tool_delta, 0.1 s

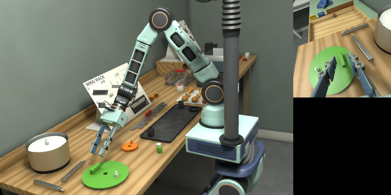R -258 624 1144, -45 64 -62, -80 0 59, 38. Base. Camera 714, -3 34 94, 100 9 0

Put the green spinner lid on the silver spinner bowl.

R493494504502500499500 B500500500
